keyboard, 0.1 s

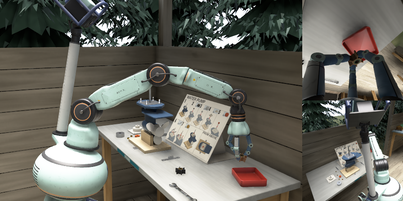R 379 492 1262, 6 99 -11, 53 -12 -84, 24, tips 0 -17 133, 17 11 148, -20 12 149. Base. Camera 1313, 0 20 98, 100 0 0

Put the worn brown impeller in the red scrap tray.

> d8 f6 s6 x15
